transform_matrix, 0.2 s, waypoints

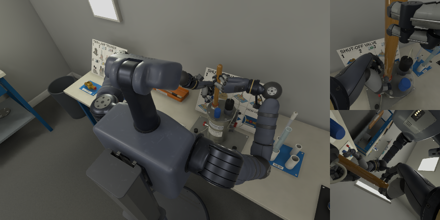R 483 -57 456, 53 84 -2, -84 54 1, 18, tips 16 26 125, 26 58 126, 7 59 125, -10 43 56, -22 42 51. L 492 -46 299, -13 -57 -81, -98 22 0, 15, tips 17 -26 106, 18 -67 108, 6 -44 74, -10 -40 66, -22 -39 59. Base. Camera -184 -274 1034, 51 43 -75, 53 -84 -12
right matrix: -0.014 -0.845 0.535 0.483 -0.010 0.535 0.845 -0.057 -1.000 0.006 -0.016 0.456; gripper: 0.018; thumb: 0.016 0.026 0.125; index: 0.026 0.058 0.126; middle: 0.007 0.059 0.125; ring: -0.010 0.043 0.056; little: -0.022 0.042 0.051
left matrix: -0.179 -0.976 -0.127 0.492 -0.791 0.220 -0.572 -0.046 0.586 -0.002 -0.811 0.299; gripper: 0.015; thumb: 0.017 -0.026 0.106; index: 0.018 -0.067 0.108; middle: 0.006 -0.044 0.074; ring: -0.010 -0.040 0.066; little: -0.022 -0.039 0.059
base: 0.000 0.000 0.000

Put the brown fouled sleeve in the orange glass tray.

right matrix: -0.011 -0.845 0.535 0.483 -0.010 0.535 0.845 -0.057 -1.000 0.004 -0.014 0.456; gripper: 0.003; thumb: 0.018 0.060 0.112; index: 0.019 0.035 0.114; middle: 0.006 0.049 0.120; ring: -0.011 0.042 0.056
left matrix: -0.179 -0.976 -0.127 0.492 -0.791 0.220 -0.571 -0.047 0.585 -0.002 -0.811 0.297; gripper: 0.011; thumb: 0.017 -0.030 0.105; index: 0.018 -0.061 0.106; middle: 0.006 -0.044 0.072; ring: -0.010 -0.040 0.064; little: -0.021 -0.040 0.057
